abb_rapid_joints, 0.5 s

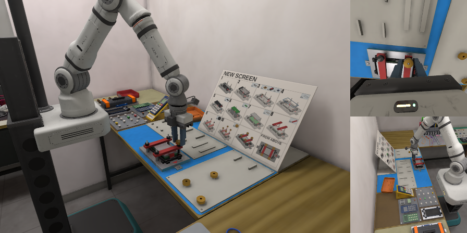R joints 55 37 113 0 30 115, 343 -400 889, 0 0 -100, 19 -98 0, 32. Torso joints 543. Base. Camera -90 -1068 1305, 49 79 -37, 84 -54 -3
MoveAbsJ [54.6,36.7,112.8,-0.4,30.5,115.0], vmax, fine, tool0;
g_MoveTo 31.6;
Set_torso [543.3];
Set_base [0.0,0.0,0.0];

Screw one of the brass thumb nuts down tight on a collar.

MoveAbsJ [54.6,36.7,112.7,-0.4,30.5,113.7], vmax, fine, tool0;
g_MoveTo 0.0;
Set_base [0.1,0.0,0.0];
